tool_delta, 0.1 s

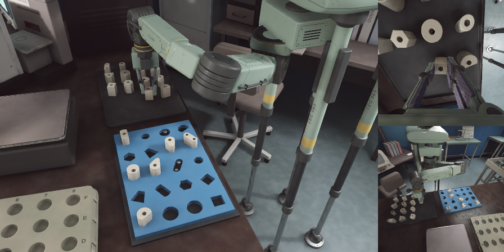R -143 610 945, 0 100 1, 100 0 9, 26. Base. Camera 659, 0 64 77, 100 0 0

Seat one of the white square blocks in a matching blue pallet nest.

R494502466500500498490 B500500500
